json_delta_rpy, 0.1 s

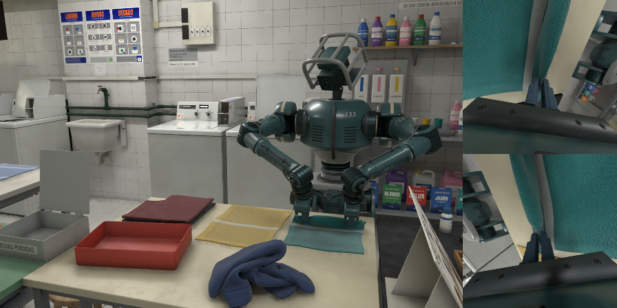R 425 -67 863, -52 1 -85, 85 0 -52, 7. L 420 91 862, -52 0 -86, -86 -1 52, 8. Base. Camera 1801 116 1397, -93 -31 -22, -31 95 -2

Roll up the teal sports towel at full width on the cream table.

{"right": {"position": {"x": 3.9, "y": -0.1, "z": -2.9}, "rotation": {"roll": 0.2, "pitch": 2.0, "yaw": 0.2}, "grip": 0.04}, "left": {"position": {"x": 4.4, "y": 0.4, "z": -3.5}, "rotation": {"roll": 0.0, "pitch": 2.3, "yaw": 0.0}, "grip": 0.04}}
